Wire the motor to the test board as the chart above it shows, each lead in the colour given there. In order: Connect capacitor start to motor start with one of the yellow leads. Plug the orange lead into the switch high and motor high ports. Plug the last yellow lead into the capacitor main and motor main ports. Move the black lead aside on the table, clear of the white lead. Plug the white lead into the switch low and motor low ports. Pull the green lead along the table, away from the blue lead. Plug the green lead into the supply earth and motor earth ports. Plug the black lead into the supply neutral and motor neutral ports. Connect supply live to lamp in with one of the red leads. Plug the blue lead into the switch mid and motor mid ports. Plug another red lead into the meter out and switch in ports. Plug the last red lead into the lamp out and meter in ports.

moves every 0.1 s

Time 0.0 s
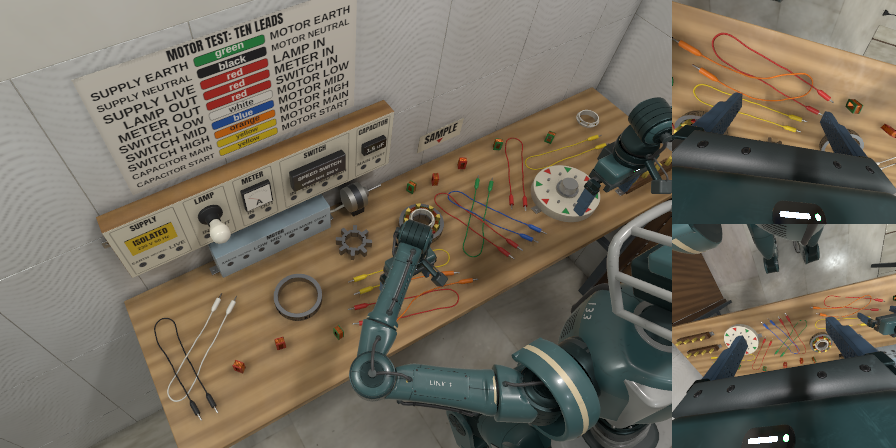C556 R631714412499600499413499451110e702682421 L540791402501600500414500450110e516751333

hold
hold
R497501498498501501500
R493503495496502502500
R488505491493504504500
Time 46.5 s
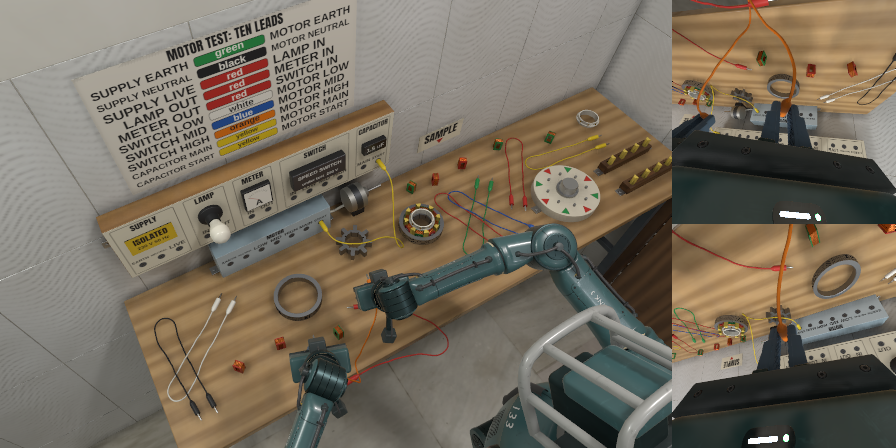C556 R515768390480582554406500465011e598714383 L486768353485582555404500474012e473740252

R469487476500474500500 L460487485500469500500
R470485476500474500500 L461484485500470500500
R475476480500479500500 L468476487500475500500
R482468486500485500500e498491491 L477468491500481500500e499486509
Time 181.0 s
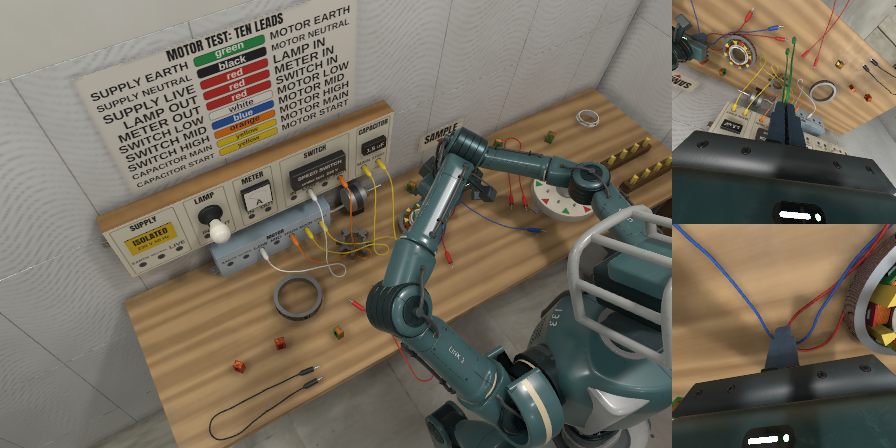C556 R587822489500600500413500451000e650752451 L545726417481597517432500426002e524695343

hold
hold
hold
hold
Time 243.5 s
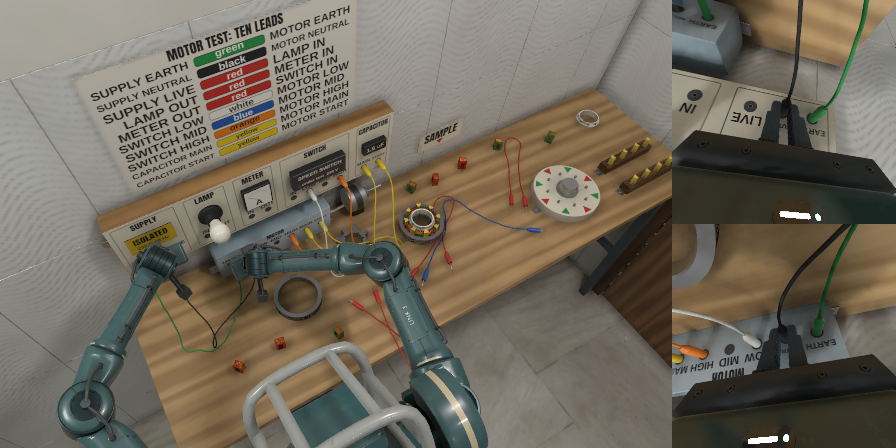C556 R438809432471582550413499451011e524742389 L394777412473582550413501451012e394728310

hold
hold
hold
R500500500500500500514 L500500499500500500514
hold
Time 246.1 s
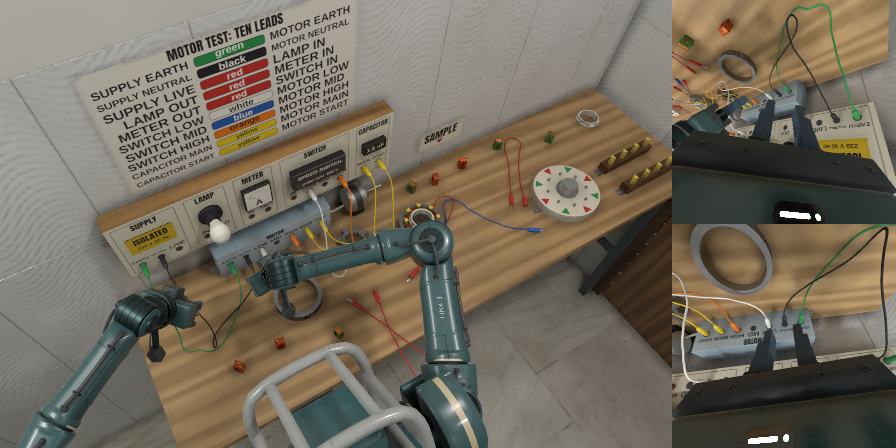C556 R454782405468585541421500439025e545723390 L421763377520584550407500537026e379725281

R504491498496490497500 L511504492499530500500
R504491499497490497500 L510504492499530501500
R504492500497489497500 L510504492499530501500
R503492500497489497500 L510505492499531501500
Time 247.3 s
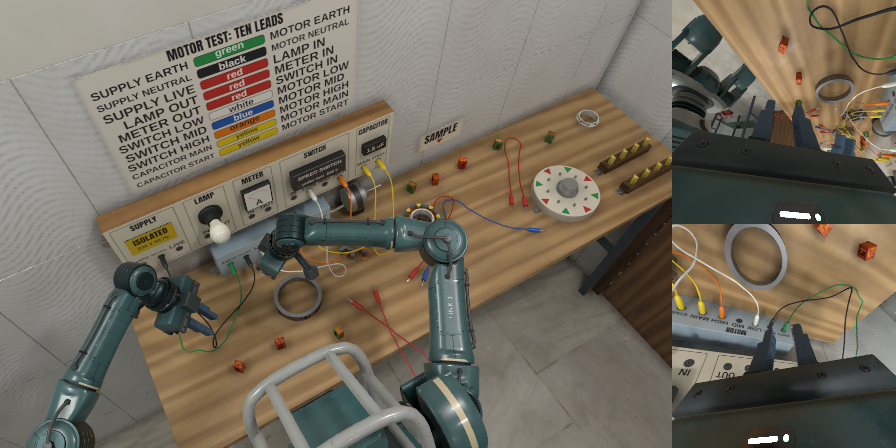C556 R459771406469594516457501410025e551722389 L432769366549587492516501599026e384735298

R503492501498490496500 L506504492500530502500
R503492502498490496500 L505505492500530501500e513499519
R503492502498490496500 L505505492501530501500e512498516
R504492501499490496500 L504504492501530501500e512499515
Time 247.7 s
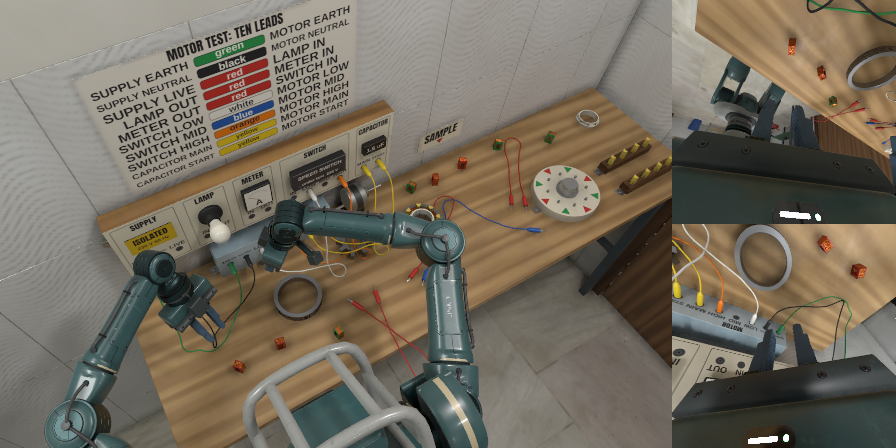C556 R460768407472596508471500404025e549722389 L434770362539588472557500582026e389735306

R503493501499492497500 L504503493501526501500e511497513
R502495501499494498500 L503502495500520501500e509492508
R501497501500496498500 L501501497500512501500e506491505
R501499501500498499500
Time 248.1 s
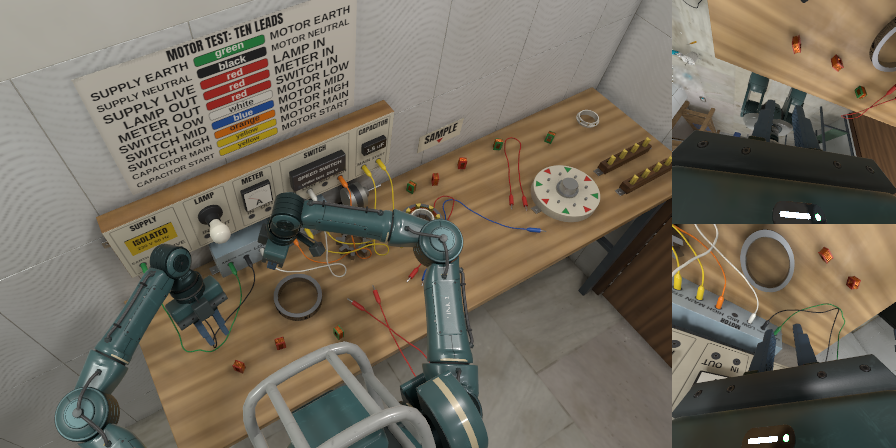C556 R461766407475597506479500402025e548721389 L435771360530588464576501565026e393733310

L500501500
R500500500
hold
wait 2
B500497498
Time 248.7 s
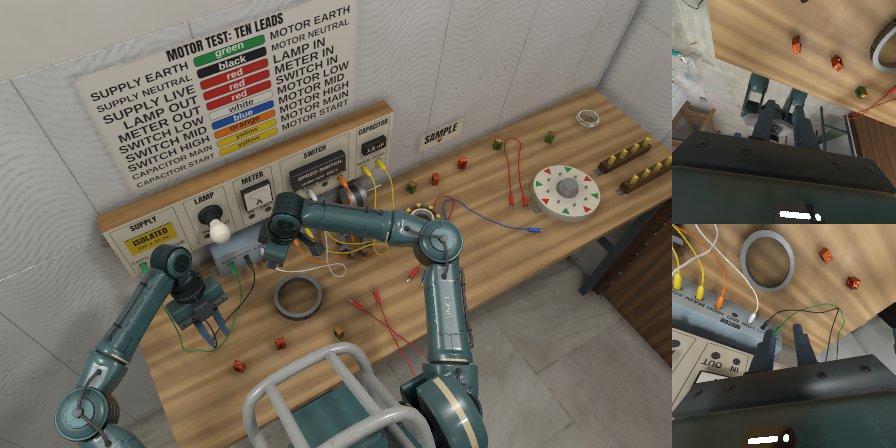C556 R461766407475597505479500402025e548722389 L435771360530588464576501565026e393733310

B500492495
B501486491
B502481488
B502476485
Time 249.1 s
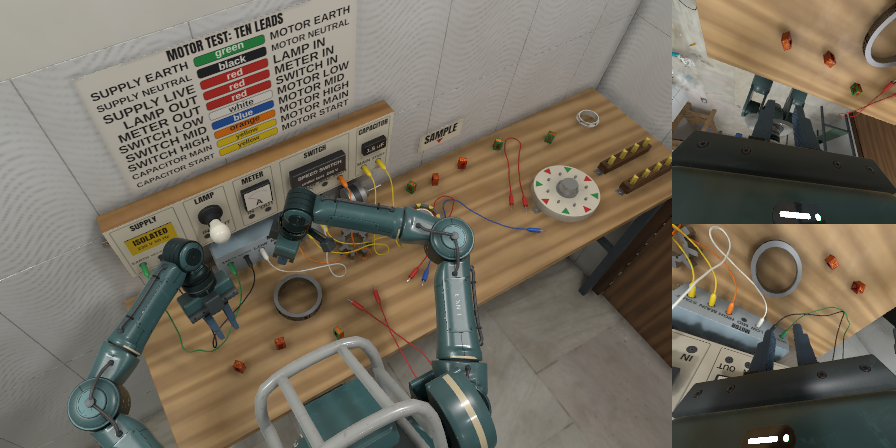C556 R468766411475597506477500403025e555721391 L442771365530588463577500563026e398733316

B501472483
B501469481
R501500500 B502467479
B502465477
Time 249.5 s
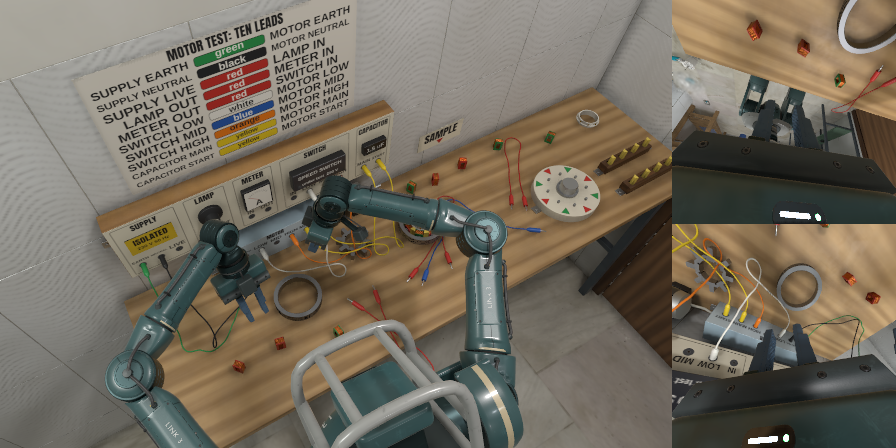C556 R487766420475597508471500404025e573721395 L458771375527588462581501559026e411733328

B502463476
B502463477
B502464477
B502465478
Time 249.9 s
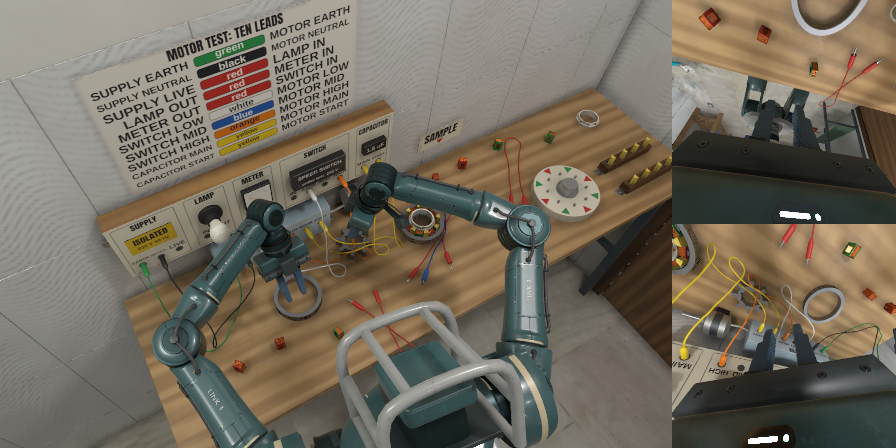C556 R511766429476597509465500406025e594722398 L479771387525588460585501553026e429733343

B502467479
B502470481
B501474483
B501478486
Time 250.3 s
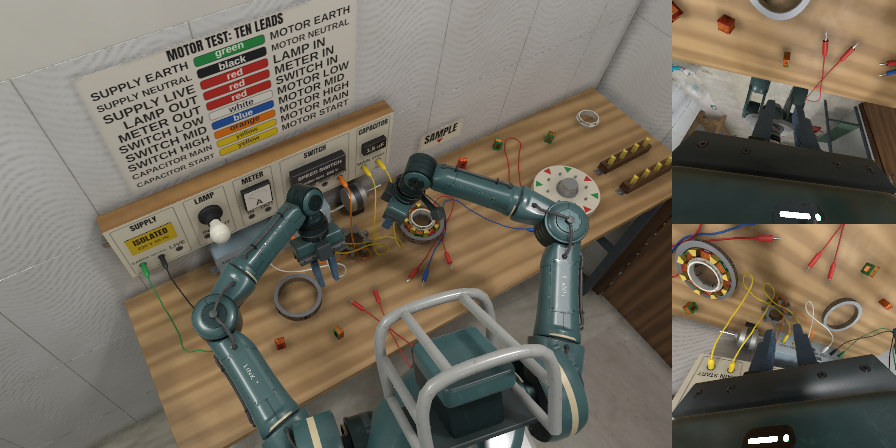C556 R531766436476597510459500409025e612722400 L496771395522588458588501548026e444733355

B501483489
B501488492
L499500500 B501493496
B501497498
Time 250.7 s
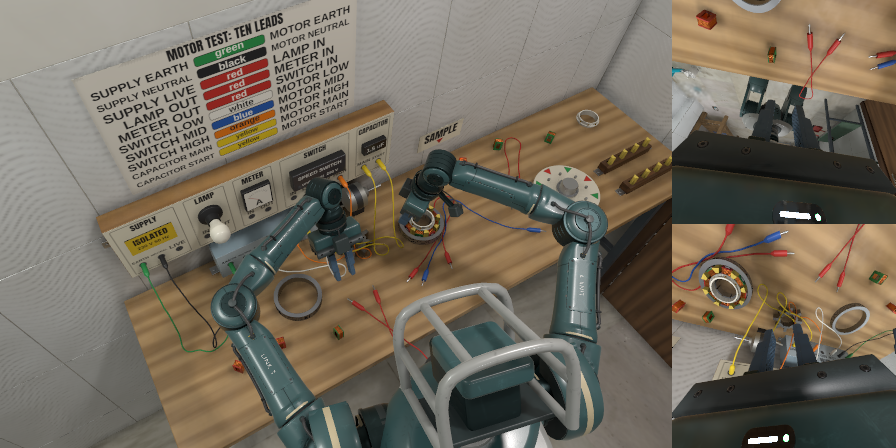C556 R540766438477597511457500410025e620722400 L504771398521588458589501546026e451733359

B501496497
B503491493
B505484490
B506478486
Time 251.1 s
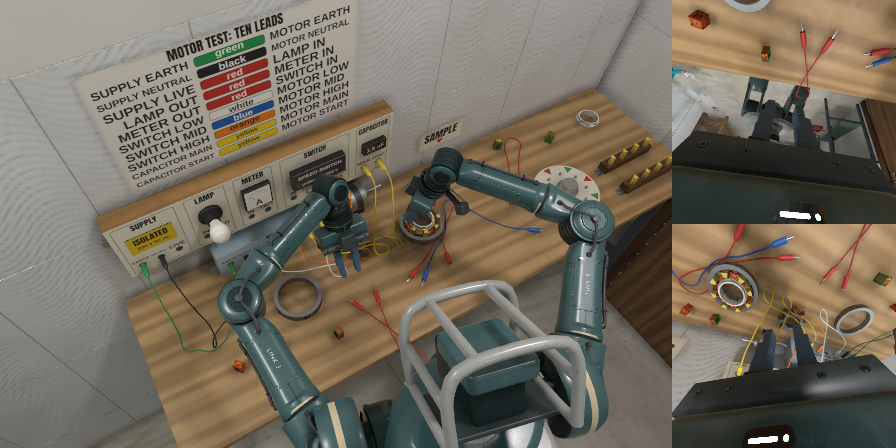C556 R545766440477597512456500410025e625721401 L508771401521588458590500544026e455733363

B507474483
B509470480
B510467478
B510465477
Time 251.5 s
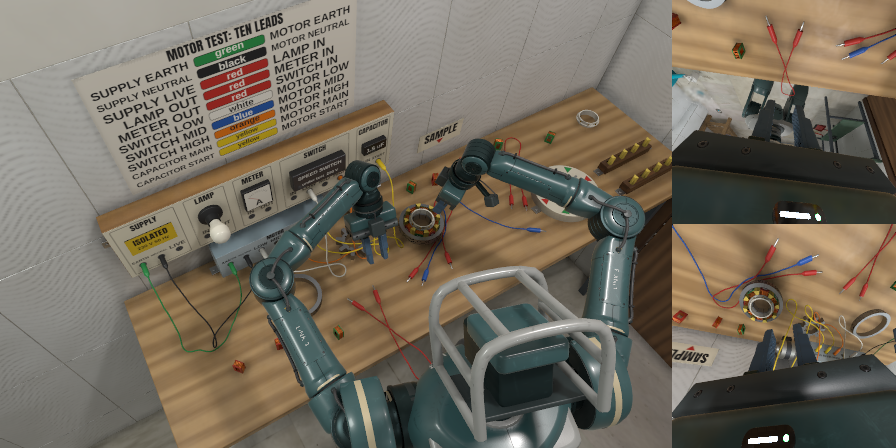C556 R564766447478597513450500413025e642721404 L526771411518588456592500539026e470733376

B510464476
B510463476
B511464476
B510465477
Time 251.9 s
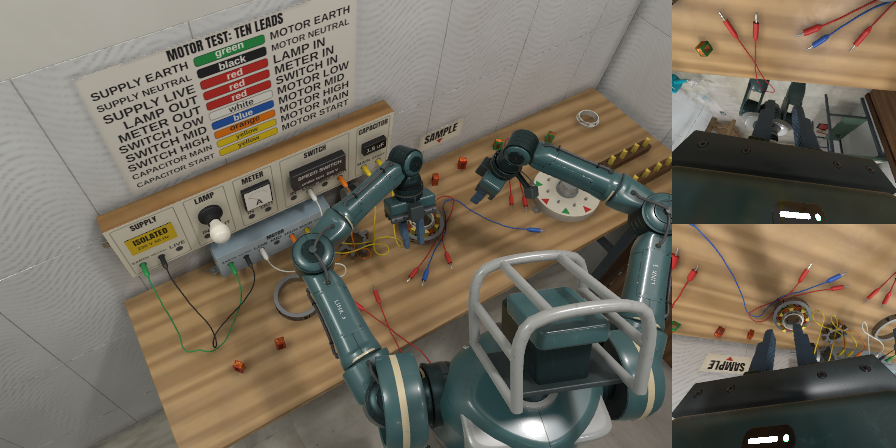C556 R589766454478597514444500417025e663722405 L548771421515588455595501532026e489733390

B509468478
B508471480
B508475483
B507479486
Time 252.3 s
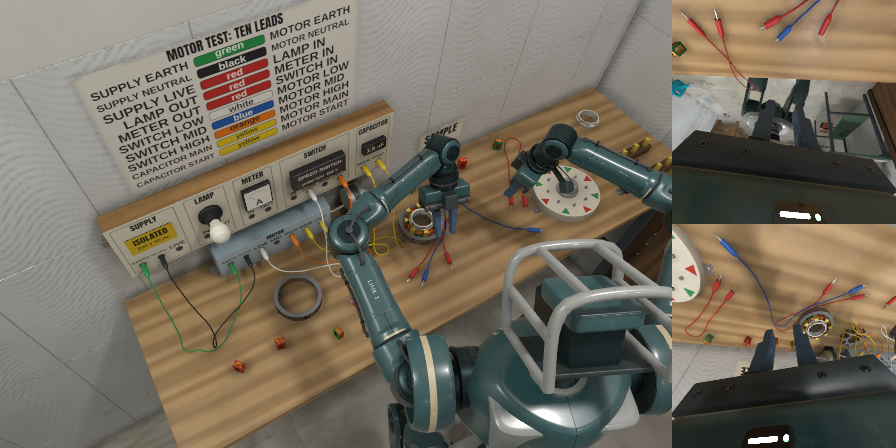C556 R610766459479597516439500420025e681722406 L566771428512588454596501527026e506733401

B505484490
B503489493
hold
hold
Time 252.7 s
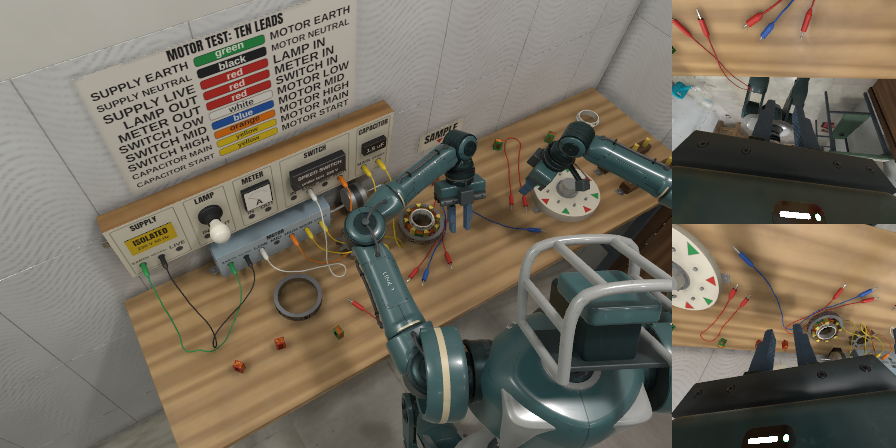C556 R618766461480597516438500422025e687722406 L574771430511588454597501524026e513733404

hold
hold
hold
R499510502 L499508506500497500500
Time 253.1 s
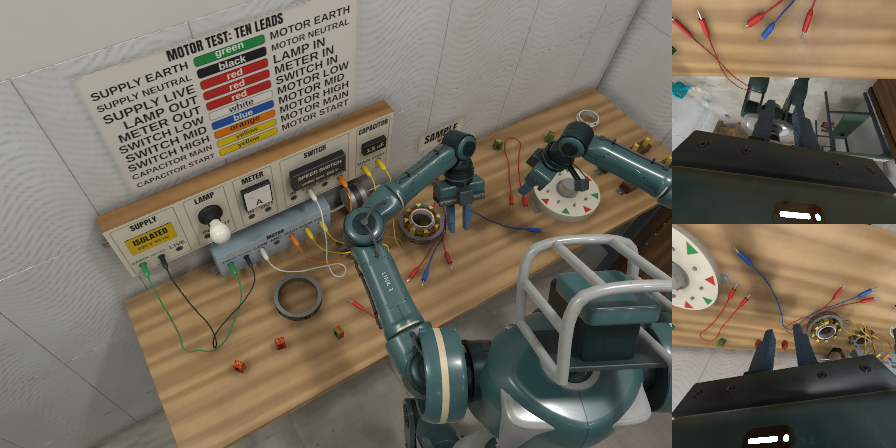C556 R617766460480597516438500422025e687722406 L573771430511588454597501524026e513733404

R497521505 L496516513500494500500
R495535508 L494526522500490500500
R493542510 L493533527500488500500
R492546510e493519508 L493537528500487500500
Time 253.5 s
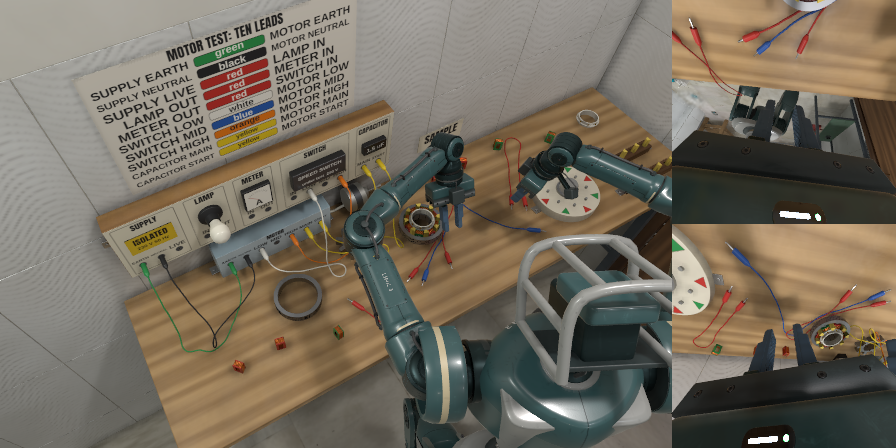C556 R615779463480597516438500422025e685728408 L571782438517588456593501537026e513738405

R493547510e490519509 L494539527501487500500
R493547510e490520508 L497541521501488499500
R493547510 L501543512501491499500
R493546510 L505544499501495500500e498517500
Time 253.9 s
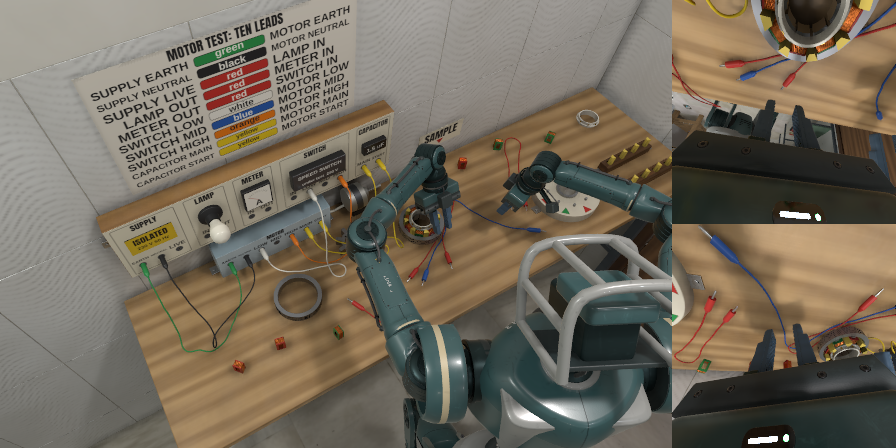C556 R612800468480597516438500422025e681737412 L570799447525588460585500552026e514747406

R493545510e486524507 L509542489500498500500
R495536509e488518505 L509533487500499500500
R496525506e492514503 L507523490
R498515502e495509502 L503513494
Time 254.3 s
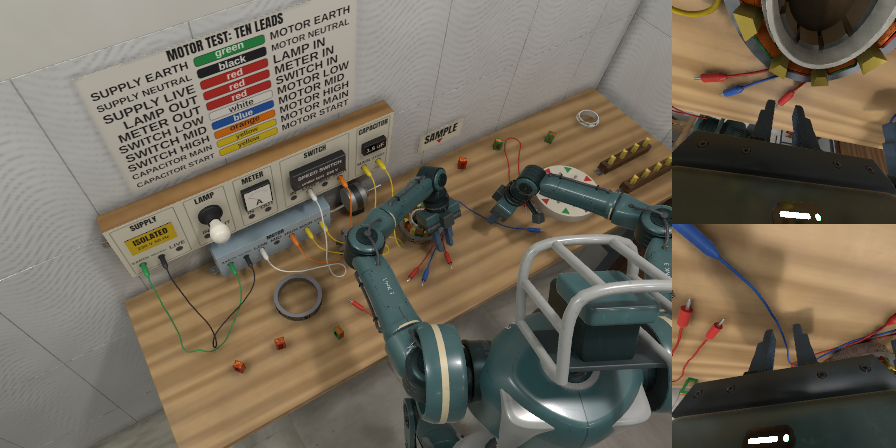C556 R610816471481597516438500422025e676746414 L573814443526588460584500554026e514753406

R499504501500500501500 Le499506499
hold
hold
R501500501500500500488
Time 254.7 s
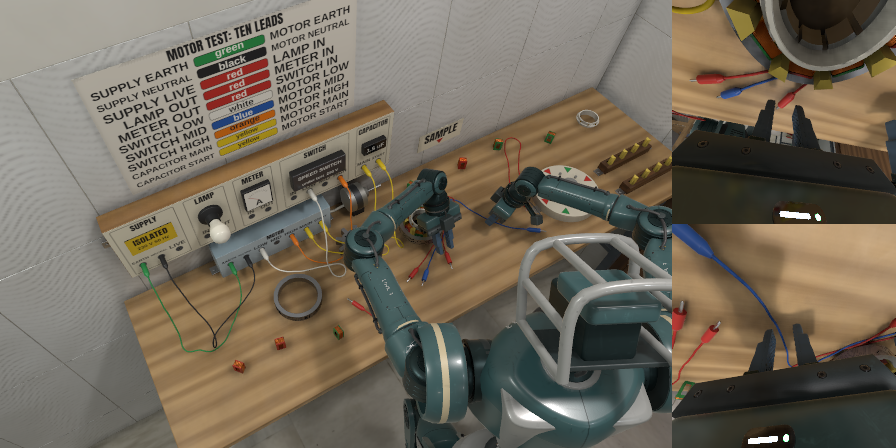C556 R610817472480597516438500422025e675746414 L573815442526588460584500554026e513754405

R501502502
R502503502500499500500
R502504502
R502504503500499500500
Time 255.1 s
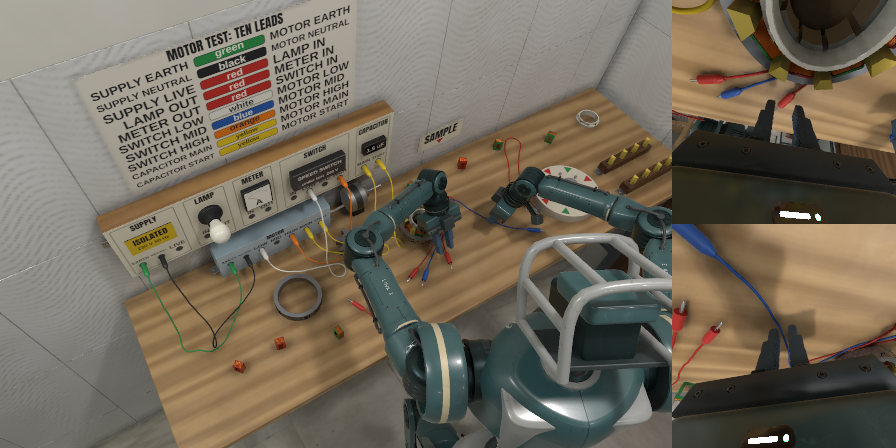C556 R610818472480597516438500421013e675747414 L573815442526588460584500554026e513754405

R502505503500499500500
R502505502500498500500
R502505502
R501505502
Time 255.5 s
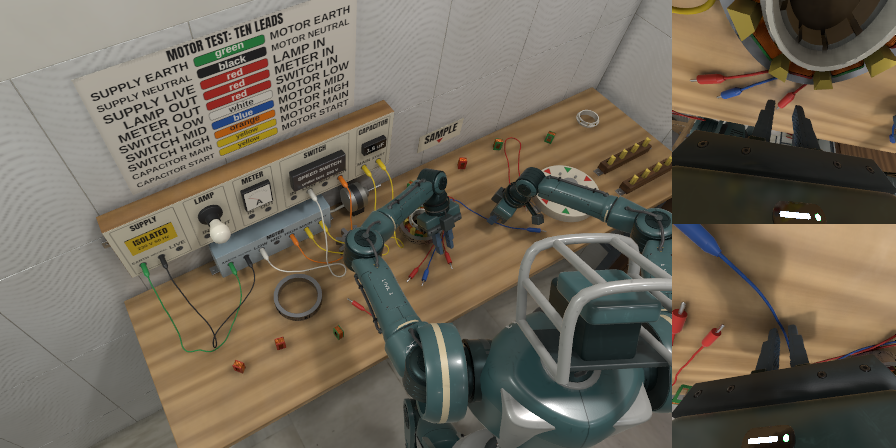C556 R611820473479597515440500420013e675748414 L573815442526588460584500554026e513754405

R500505501
R500505501
R501505500
R500506500
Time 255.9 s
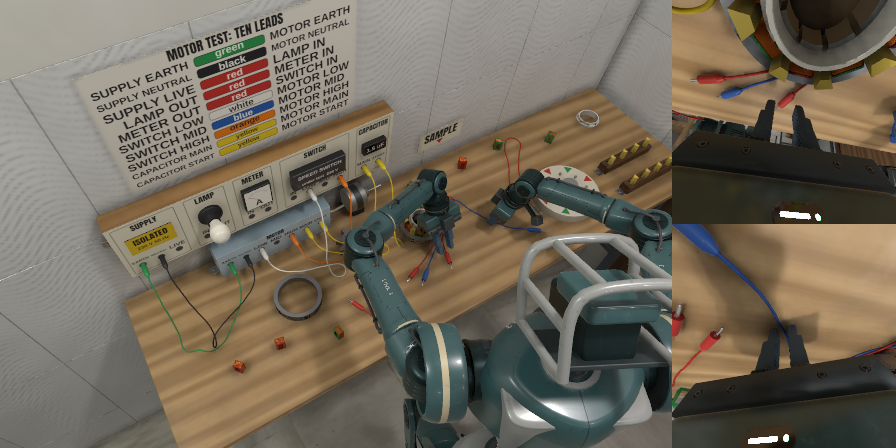C556 R611822474479597515440500420013e675750414 L573815442526588460584500554026e513754405

R500507500
R500500500500500500500
hold
hold
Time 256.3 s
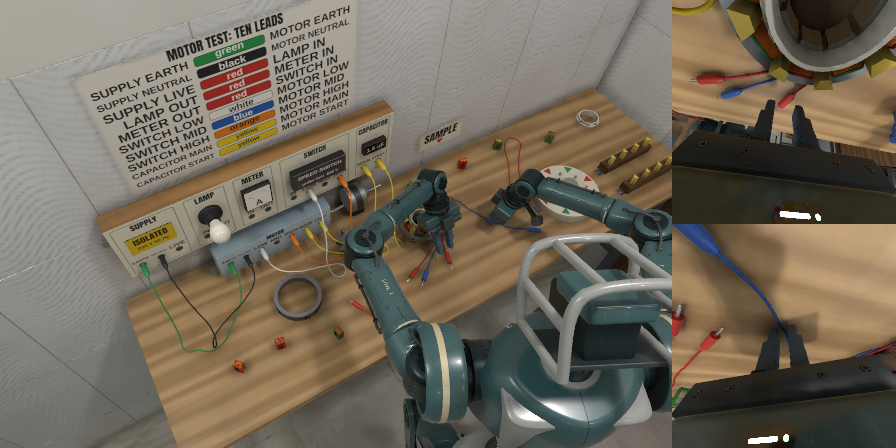C556 R611822474479597516440500420013e675750414 L573815442526588460584500554026e513754405

hold
hold
hold
L500501500500501500494
L501502500500503500500
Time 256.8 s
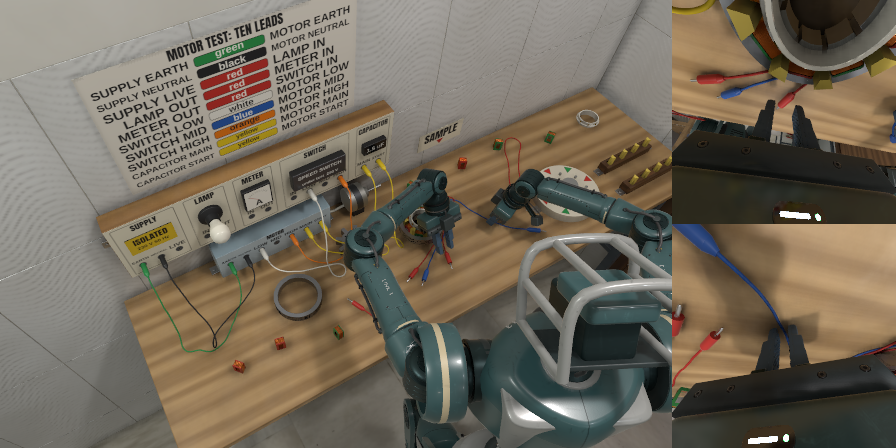C556 R611822474479597516440500420013e675750414 L573815442525588460584500554024e513754406

L503504500500505500500
L503505500500506500500
L503505500500506500500
L502504500500505500500
